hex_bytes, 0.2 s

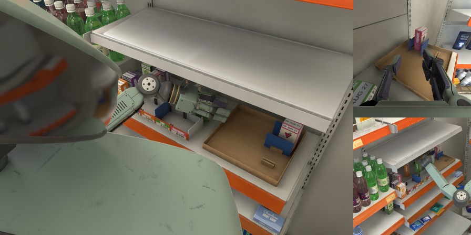R 127 536 636, 94 33 -10, -10 0 -99, 48. Base. Camera 1417, -2 67 75, 100 4 0

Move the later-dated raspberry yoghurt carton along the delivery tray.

8BB7F69AF629819885999800800800
